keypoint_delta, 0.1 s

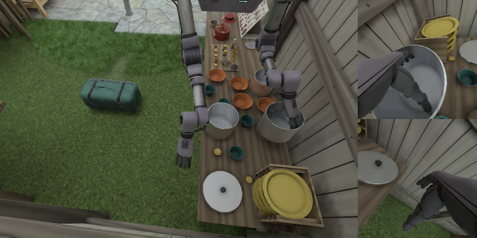R 34 887 300, 0 100 0, -12 0 -99, 96, tips 15 -12 123, 26 105 124, 5 106 125, -16 106 122, -40 102 103. L 496 789 454, -23 97 -3, -57 -11 81, 96, tips 15 13 121, 29 -131 106, 5 -132 107, -19 -131 103, -44 -121 87. Base. Camera 1867, -1 86 51, 100 2 0

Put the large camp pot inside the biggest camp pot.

R500500500500500499500499499t500500500 L499497534494499496504502503t510544459i502489490m500485488r500499500l497487475 B500500500
